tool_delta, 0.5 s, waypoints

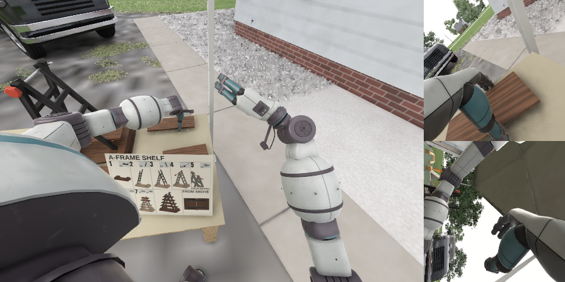R 59 286 475, -46 3 88, -67 -66 -33, 64, tips 21 16 153, 34 100 154, 9 100 154. L -220 727 780, -12 99 -2, 11 0 -99, 119, tips 22 14 152, 30 -130 153, 6 -131 154. Base. Head 34 50. Camera 1475, 0 77 64, 100 0 0

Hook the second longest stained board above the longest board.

R500500500500500500501t500500500i500500500m500499500 L500500505500500500500t500499500m500500500 B500500500
